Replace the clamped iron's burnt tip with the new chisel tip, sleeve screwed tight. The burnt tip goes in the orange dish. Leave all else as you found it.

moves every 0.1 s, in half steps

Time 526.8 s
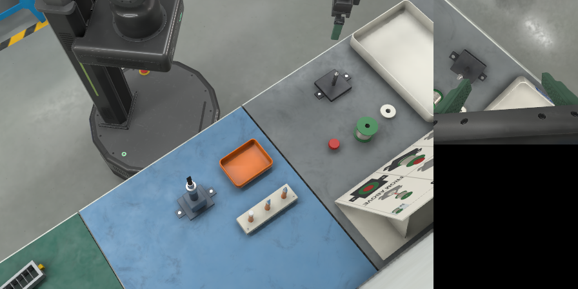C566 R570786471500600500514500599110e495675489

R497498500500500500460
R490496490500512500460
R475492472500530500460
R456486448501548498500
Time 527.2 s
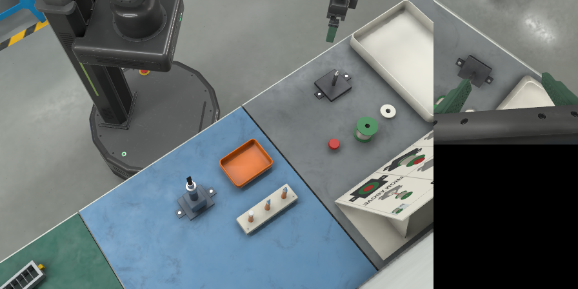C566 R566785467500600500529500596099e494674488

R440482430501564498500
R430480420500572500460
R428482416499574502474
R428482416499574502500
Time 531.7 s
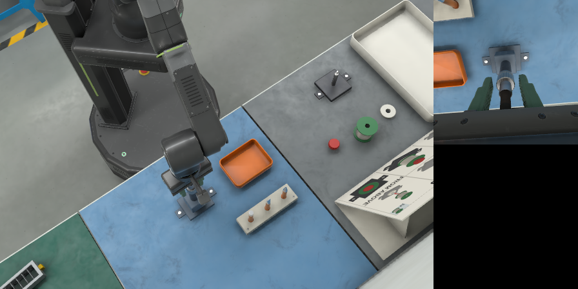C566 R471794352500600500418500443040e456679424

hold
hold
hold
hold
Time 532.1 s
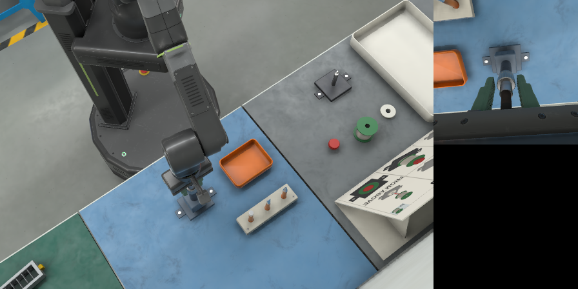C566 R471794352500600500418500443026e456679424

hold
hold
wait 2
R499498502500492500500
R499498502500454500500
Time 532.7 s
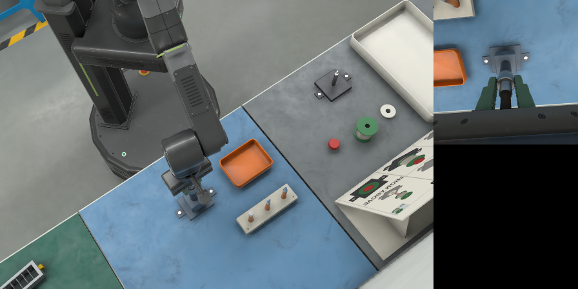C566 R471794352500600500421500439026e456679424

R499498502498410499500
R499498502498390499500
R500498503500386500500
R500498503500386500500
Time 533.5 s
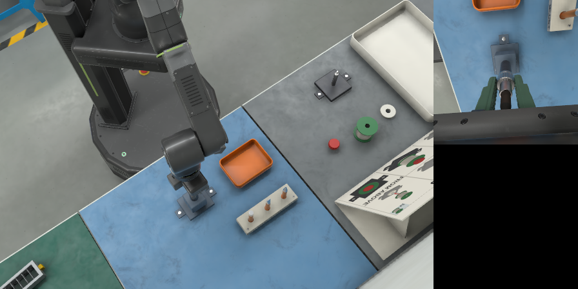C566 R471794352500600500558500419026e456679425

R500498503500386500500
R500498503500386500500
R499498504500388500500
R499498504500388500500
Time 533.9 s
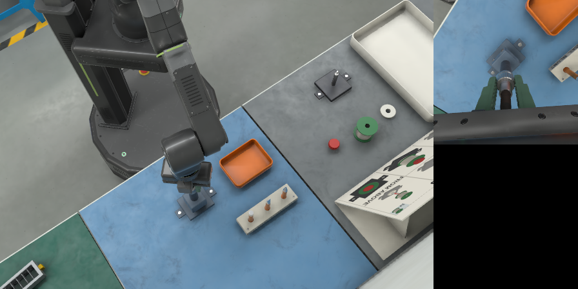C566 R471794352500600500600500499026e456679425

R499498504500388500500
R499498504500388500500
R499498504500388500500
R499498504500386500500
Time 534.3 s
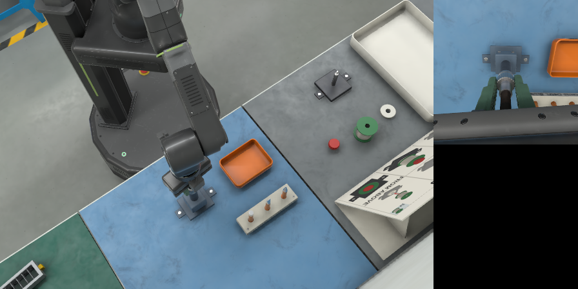C566 R471794352500600500568500574026e456679425

R499498504500386500500
R498498503500388500500
R498498503500388500500
R498498503500388500500
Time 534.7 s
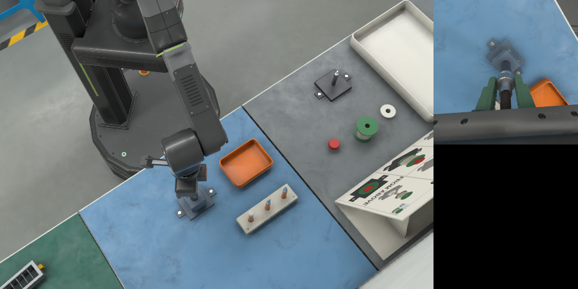C566 R471794352500600500490500600026e456679425

R498498503500388500500
R498498503500388500500
R498498503500386500500
R498498503500386500500
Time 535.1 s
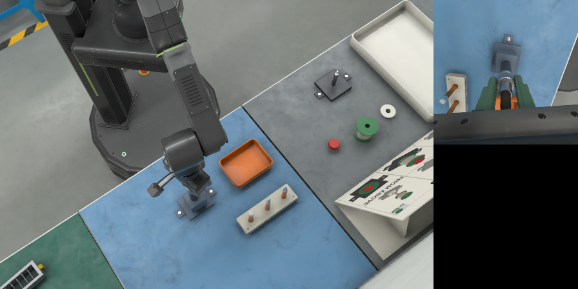C566 R471794352500600500419500559026e456679425

R499498502500388500500
R499498502500388500500
R499498502500396500510
R499498502500434500508
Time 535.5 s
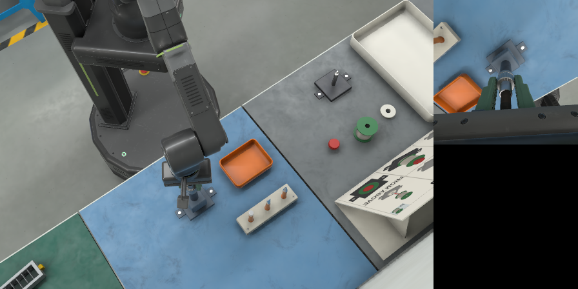C566 R471794352500600500401500487027e456679424

R499498502500476500500
R499498502500496500500
R500498503500508500500
R499498504500546500500
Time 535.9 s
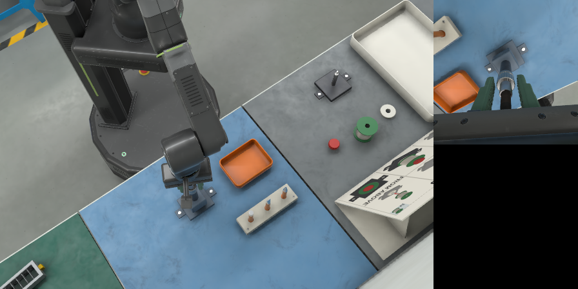C566 R471794352500600500401500488034e456679424

R498498503500588500500
R499500502500608500500
R500500500500612500500
R500498503500612500500
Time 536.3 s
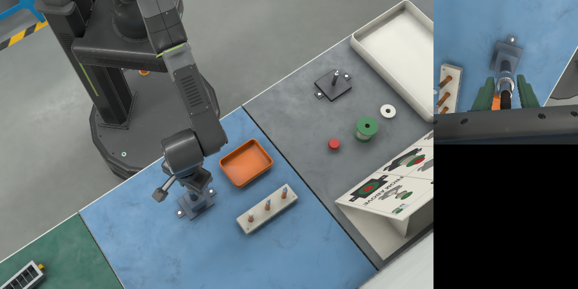C566 R471794352500600500422500562034e456679424

R499498502500612500500
R499498502500612500500
R499498502500610500500
R500498503500610500500
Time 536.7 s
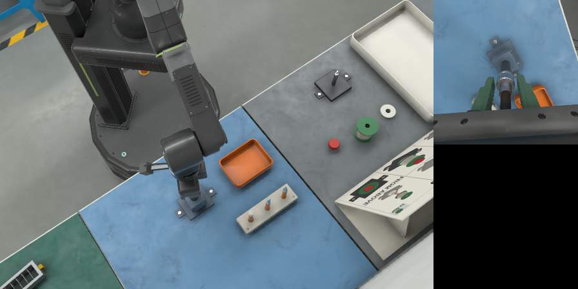C566 R471794352500600500492500600034e456679425

R500498503500612500500
R499498502500612500500
R499498502500612500500
R499498502500612500500
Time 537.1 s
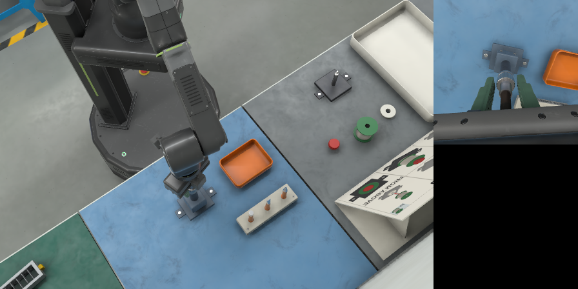C566 R471794352500600500569500573034e456679425

R499498502500612500500
R499498502500612500500
R500500503500612500500
R500500503501610498500
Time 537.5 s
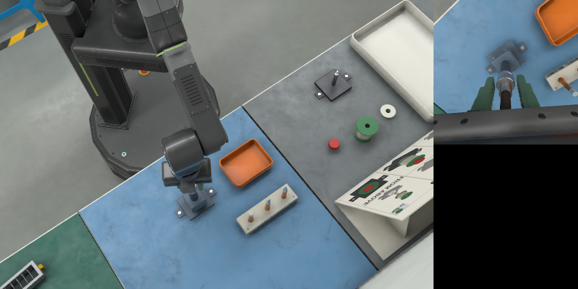C566 R471794352500600500600500498034e456679425

R499498502501610498500
R497498500500612500500
R499498502500612500500
R500498503500612500500
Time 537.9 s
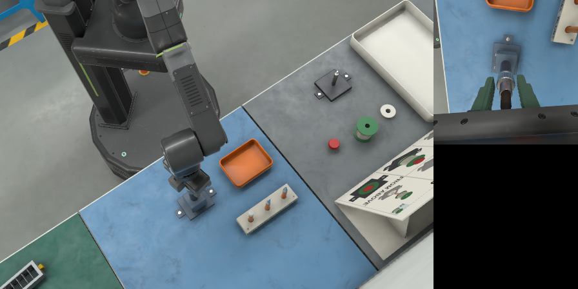C566 R471794352500600500574500432034e456679425

R500498503500612500500
R499498502500612500500
R499500502500604500478
R499500502500570500500
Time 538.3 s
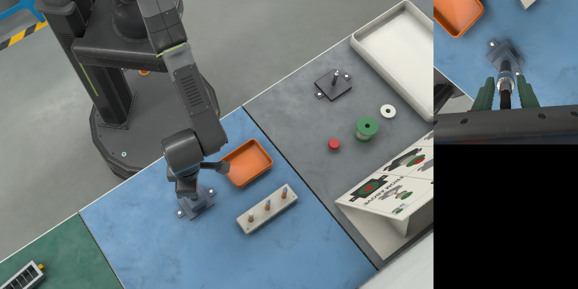C566 R471794352500600500495500400034e456679424

R500498503500524500500
R500498503500462500500
R499498502500414500500
R499498502498392499500
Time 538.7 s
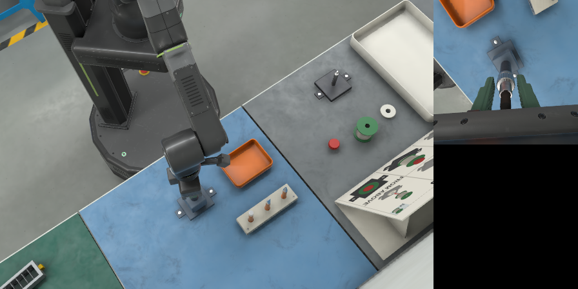C566 R471794352500600500520500402034e456679424

R499498502498388499500
R499498502500388500500
R499498502500388500500
R499498502500388500500
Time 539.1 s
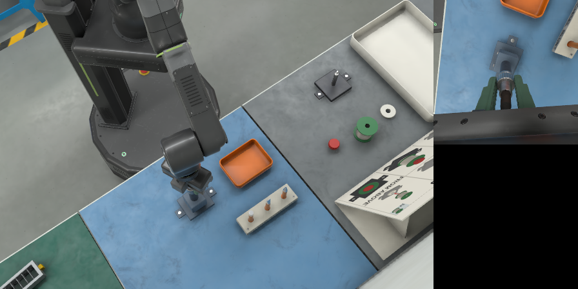C566 R471794352500600500591500458026e456679424

R499498502500388500500
R499498502498386499500
R499498502498386499500
R499498502500388500500
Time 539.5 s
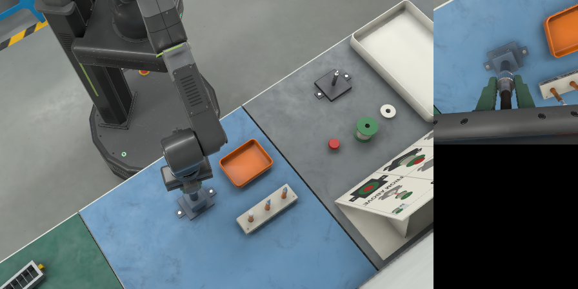C566 R471794352500600500592500540026e456679425

R499498502500388500500
R500498503500388500500
R500498503498388499500
R500498503498386499500
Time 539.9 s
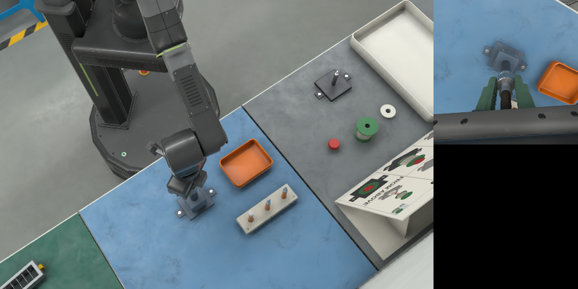C566 R471794352500600500542500591026e456679424

R499498502500386500500
R499498502500388500500
R499498502500388500500
R499498502500388500500
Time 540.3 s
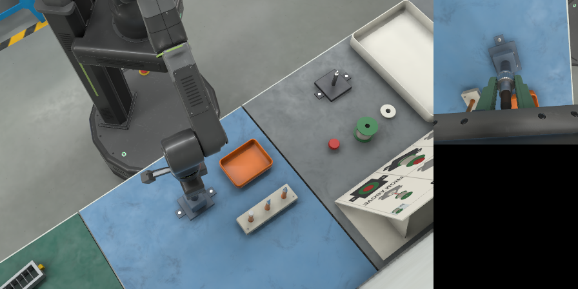C566 R471794352500600500451500587026e456679424

R499498502500388500500
R500498503500388500500
R500498503500386500500
R499498502500386500500
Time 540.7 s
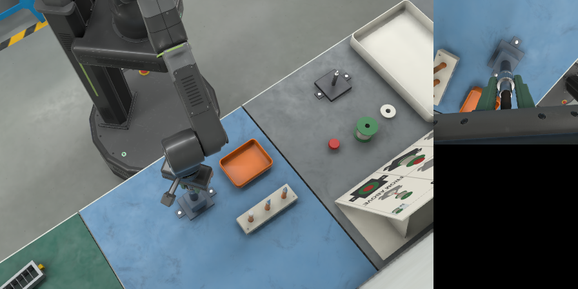C566 R471793352500600500402499522026e456679424

R499498502500396500500
R499498502500434500500
hold
R499498502500496500500
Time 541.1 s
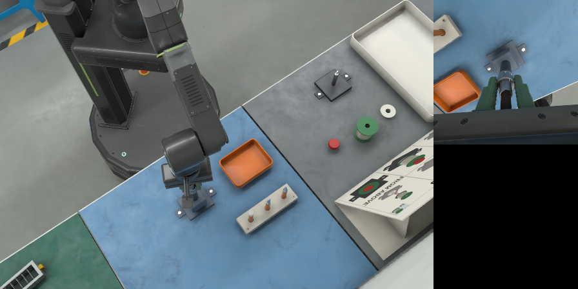C566 R471793352499600500402500482026e456679425

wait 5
R498496503
hold
hold
R498496503500500500510
R498496503500500500509
hold
hold
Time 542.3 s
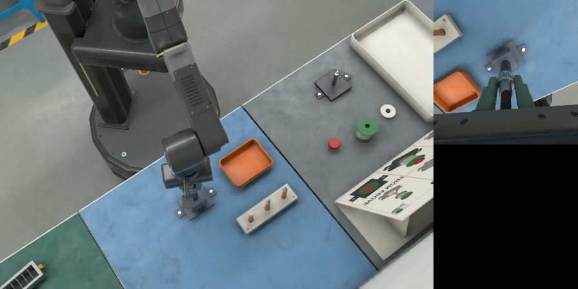C566 R471793352500600500402500482026e456679425

hold
hold
R500500503500526500500
R500500503500570500500
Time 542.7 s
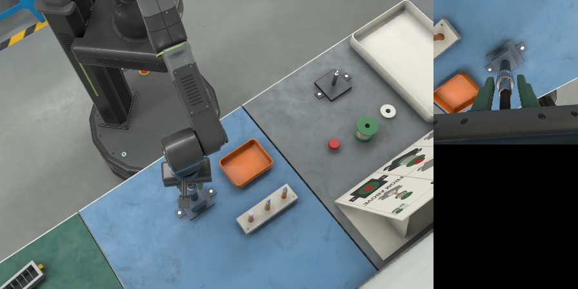C566 R471793352500600500400500496035e456679425

R500498503500600500500
R499498502500610500500
R499498502500610500500
R499498502500612500500
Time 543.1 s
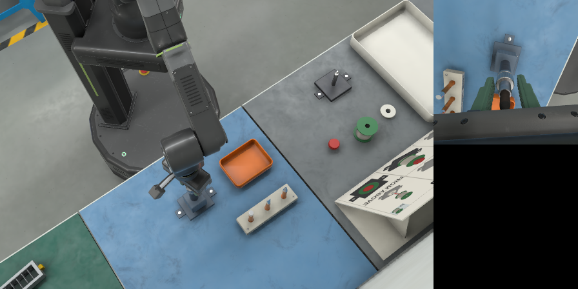C566 R471793352500600501428500570035e456679425

R499498502500612500500
R499498502500612500500
R500498503500612500500
R500498503500612500500
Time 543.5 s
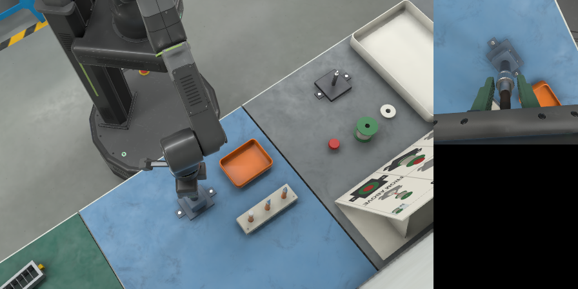C566 R471793352500600500504500600035e456679425

R499498502500610500500
R499498502500610500500
R499498502500612500500
R500500503500612500500
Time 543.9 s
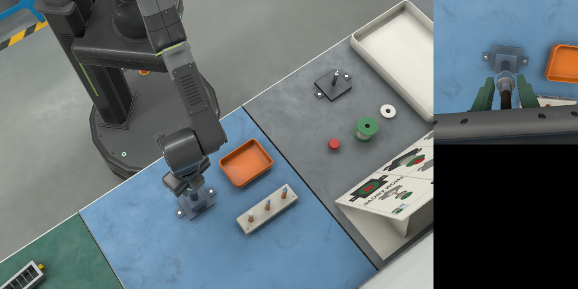C566 R471793352500600500576500565035e456678425

R500500503500612500500
R499498502500612500500
R499498502500612500500
R499498502500612500500
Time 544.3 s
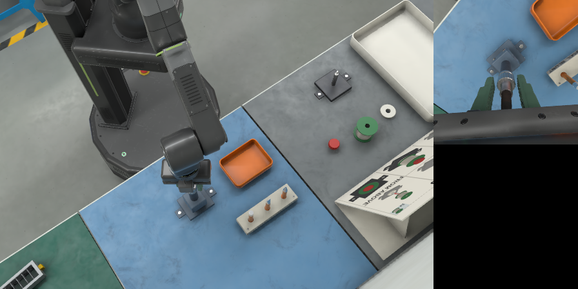C566 R471793352500600500600500498035e456678425

R499498502500610500500
R499498502500610500500
R499498502500612500500
R500498503500612500500
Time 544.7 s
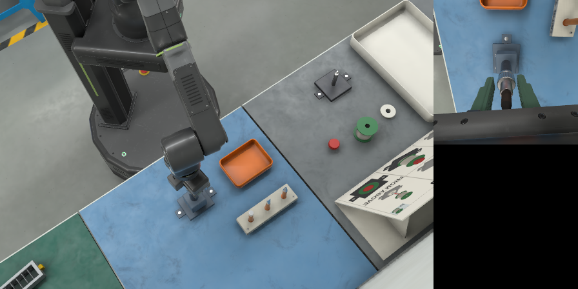C566 R471793352500600500558500419035e456679425

R500498503500612500500
R499500502498612499500
R499500502498588499478
R499498502500548500500
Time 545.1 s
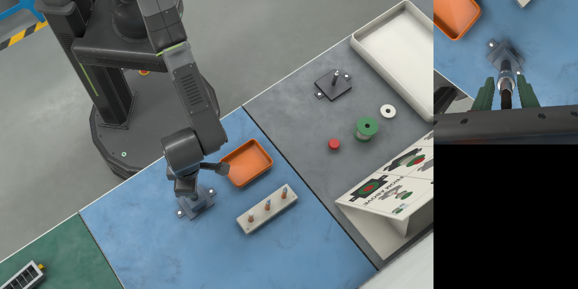C566 R471793352500600500492500400035e456679425

R499498502500494500500
R499498502500436500500
R499498504500400500500
R499498504500388500500
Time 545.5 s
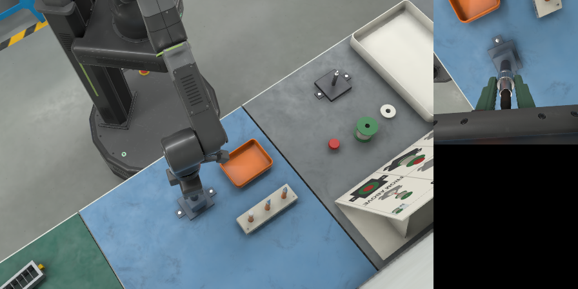C566 R471793352500600500540500408026e456679425

R499498504500386500500
R499498504500388500500
R499498504500388500500
R499498504500386500500
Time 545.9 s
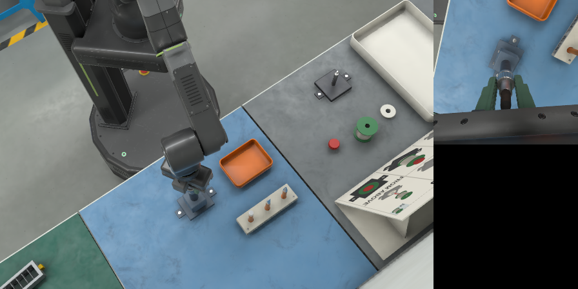C566 R471793352500600500595500468026e456678425

R499498504500386500500
R499498504500388500500
R499498504500388500500
R499498504500388500500
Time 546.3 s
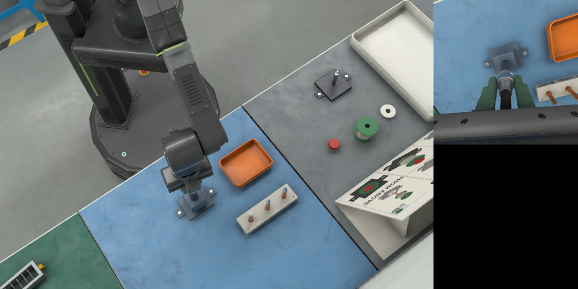C566 R471793352500600500587500549026e456678425

R499498504500386500500
R498498503500386500500
R498498503500388500500
R498498503500388500500
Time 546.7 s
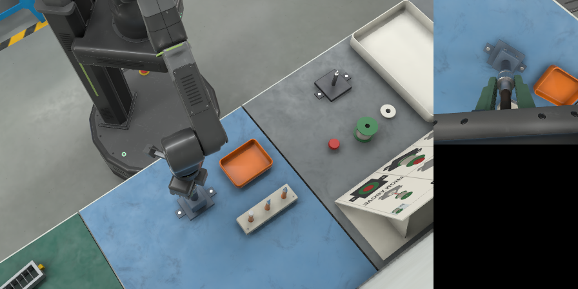C566 R471793352500600500522500598026e456679425

R498498503500386500500
R498498503500386500500
R498498503500388500500
R498498503500388500500
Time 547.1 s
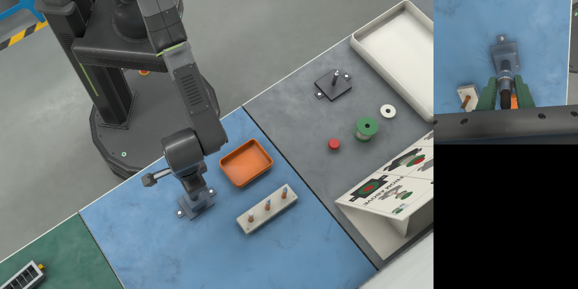C566 R471793352500600500451500587026e456679425

R498498503500388500500
R498498503500388500500
R498498503500388500500
R498498503500386500500
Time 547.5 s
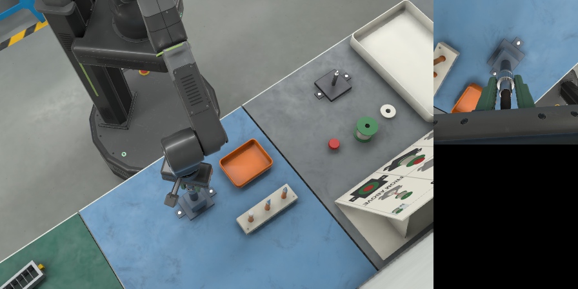C566 R471793352500600500401500512026e456679425

R498498503500412500510
R498498503500458500508
R498498503500488500500
hold
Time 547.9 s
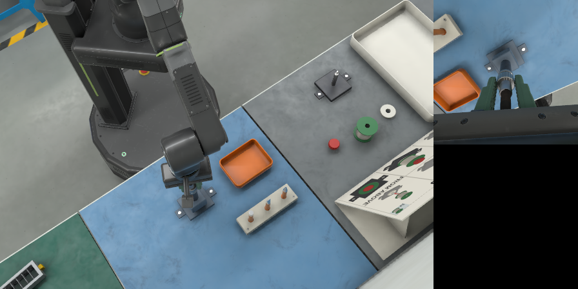C566 R471793352500600500402500481034e456679425

hold
hold
R500498500500526500500
R502498501500570500500
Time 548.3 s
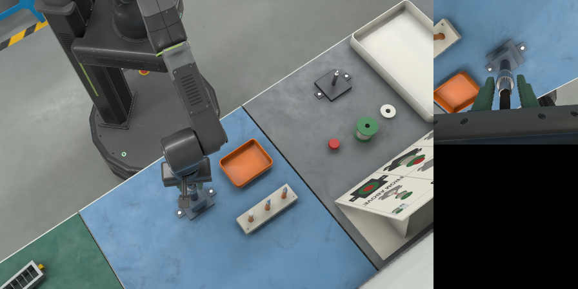C566 R471793352500600500401500489034e456679425

R500500503500600500500
R498500503500610500500
R499498502500612500500
R499498502500612500500
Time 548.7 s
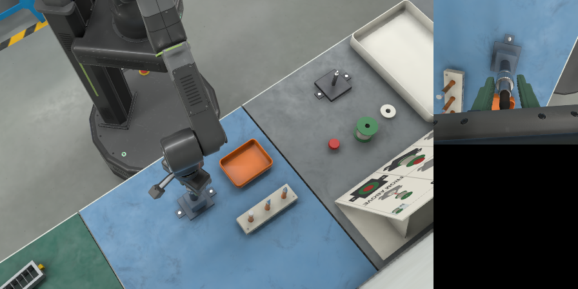C566 R471793352500600500421500562034e456679425

R500498503500612500500
R499498502500612500500
R499498502500612500500
R499498502500612500500
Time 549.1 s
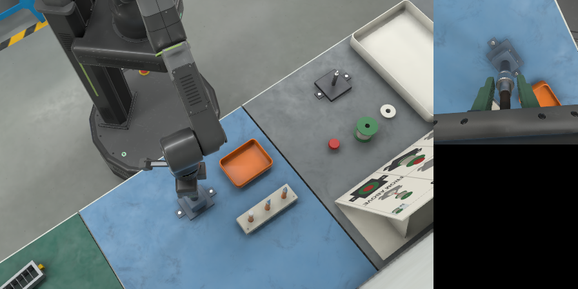C566 R471793352500600500503500600034e456678425

R500498503500612500500
R500498503500610500500
R499498502500610500500
R499498502500612500500
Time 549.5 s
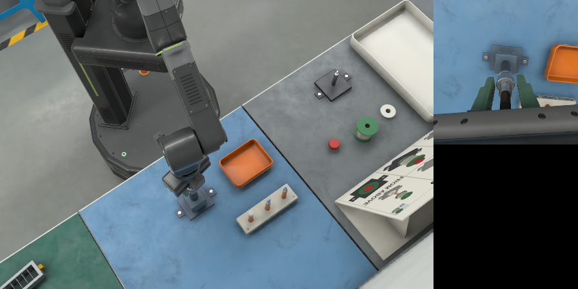C566 R471793352500600500568500573034e456678425

R499498502500612500500
R500500503500612500500
R499500502500612500500
R499498502500612500500
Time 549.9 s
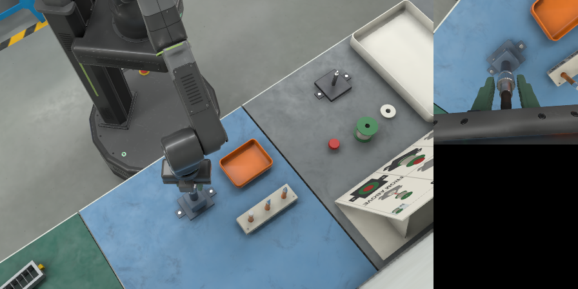C566 R471793352500600500599500488034e456678425

R499498502501612498500
R500498503501610498500
R499498502500610500500
R499498502499612502500
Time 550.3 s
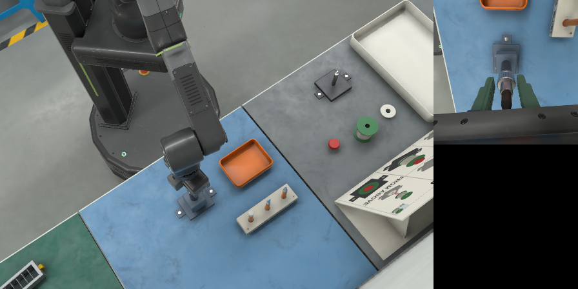C566 R471793352500600500558500419034e456678425

R499498502500612500500
R500498503500612500500
R499498502500590500478
R499500502500550500500
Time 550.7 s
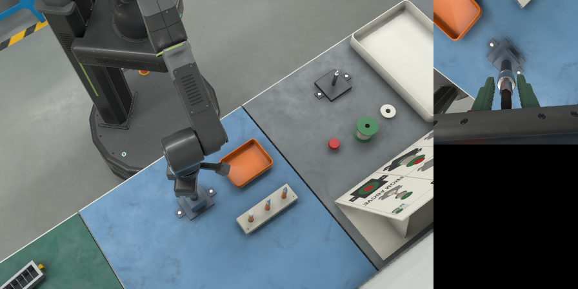C566 R471793352500600500491500400032e456679425

R499500502498518499500
hold
R499498504500500500500
hold
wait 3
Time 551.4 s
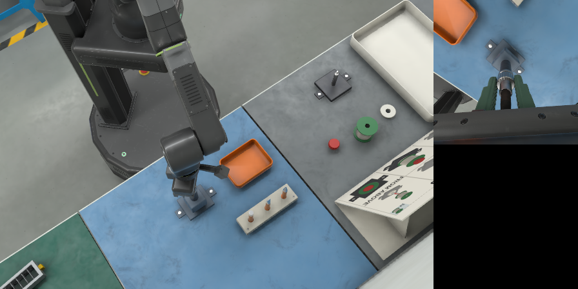C566 R471793352500600500487500401026e456678425

R499498504500454500500
R499498504500406500500
R499498504500388500500
R499498504500386500500
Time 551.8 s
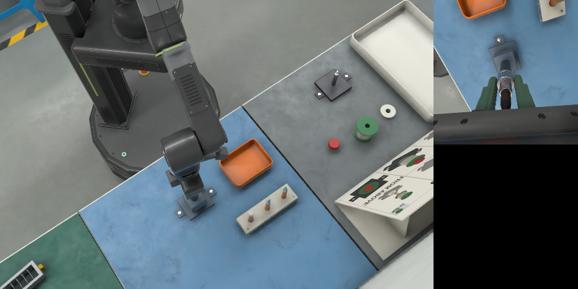C566 R471793352500600500548500412026e456678425

R499498504500386500500
R499498504500386500500
R499498504500384500500
R499498504500384500500
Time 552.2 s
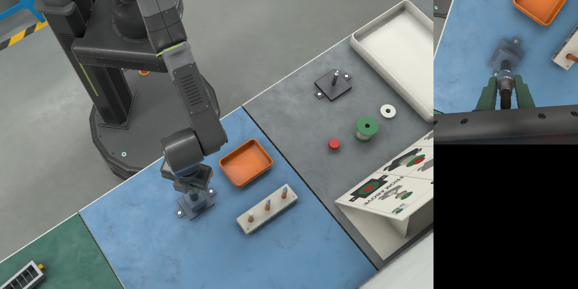C566 R471793352500600500598500478026e456678425

R499498504500386500500
R499498504500386500500
R499498504500384500500
R498498506500384500500
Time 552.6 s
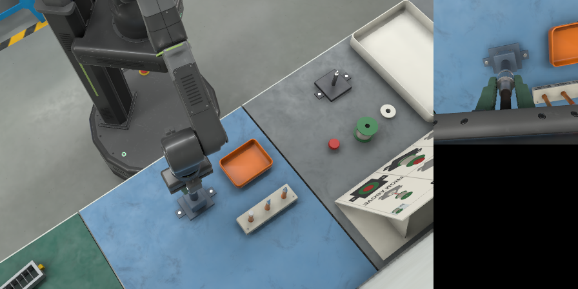C566 R471793352500600500582500558026e456678425

R498498506500386500500
R496498505500386500500
R498498503500386500500
R499498504500386500500
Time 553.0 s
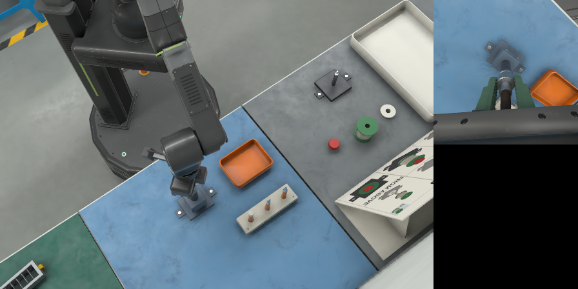C566 R471793352500600500512500599026e456678425

R499498504500386500500
R499498504500384500500
R499498504500384500500
R498498503500386500500
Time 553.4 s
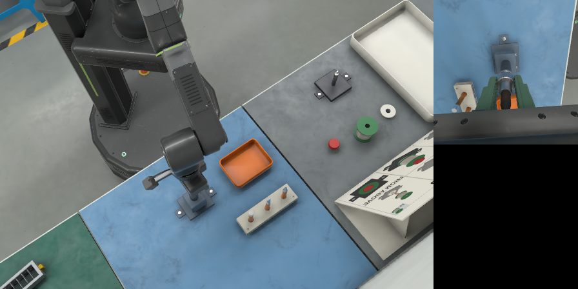C566 R471793352500600500434500575026e456678425

R498498503500386500500
R498498503500386500500
R498498503500386500500
R499498504500392500510
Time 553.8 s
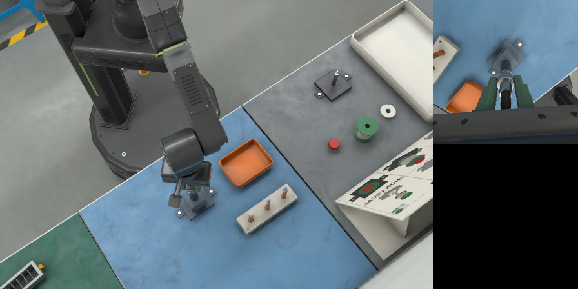C566 R471793352500600500400500503026e456678425

R499498504500430500509
hold
hold
hold
